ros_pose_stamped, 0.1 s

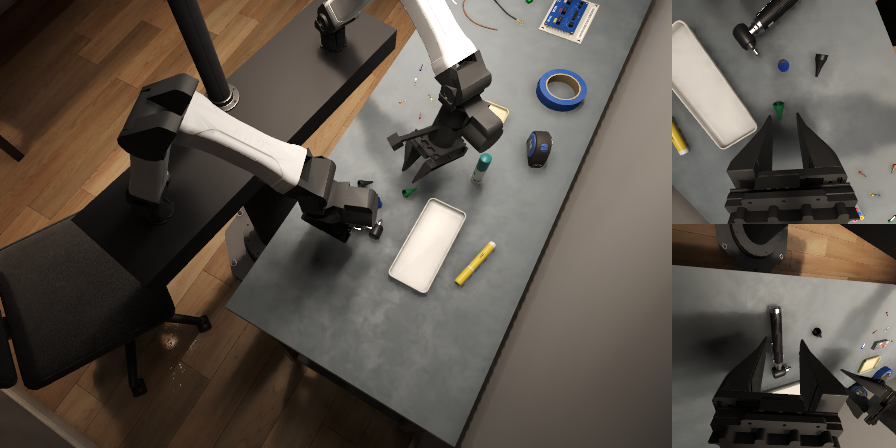R 337 -76 880, -8 37 -92, -10 92 38, 44. L 437 97 872, -8 -27 -96, -95 32 -1, 33. Camera 659 -382 1743, -29 30 -91, 78 62 -4
right_pose: {position: {x: 0.3372, y: -0.0761, z: 0.8801}, orientation: {x: 0.058, y: -0.979, z: -0.192, w: 0.028}}
right_gripper: {position: 0.0440}
left_pose: {position: {x: 0.4375, y: 0.0967, z: 0.8723}, orientation: {x: 0.577, y: -0.804, z: 0.087, w: 0.113}}
left_gripper: {position: 0.0332}

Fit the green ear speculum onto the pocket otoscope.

right_pose: {position: {x: 0.3384, y: -0.0709, z: 0.8662}, orientation: {x: 0.100, y: -0.980, z: -0.168, w: 0.025}}
left_pose: {position: {x: 0.4446, y: 0.0936, z: 0.8570}, orientation: {x: 0.577, y: -0.806, z: 0.073, w: 0.108}}
